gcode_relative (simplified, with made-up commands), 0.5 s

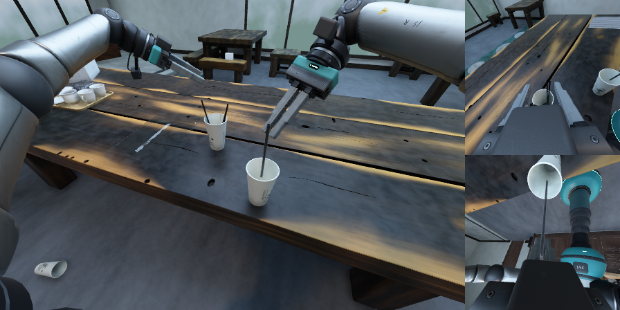R 394 53 284, -55 43 -72, -49 -86 -14, 8. L 591 315 304, 53 -64 -56, -81 -58 -9, 50. Camera 90 28 474, 71 25 -65, 33 -94 0

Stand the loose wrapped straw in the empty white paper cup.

T1 G91 G1 X13.1 Y0.8 Z-76.4 A0.0 B0.0 C0.0 S8.7
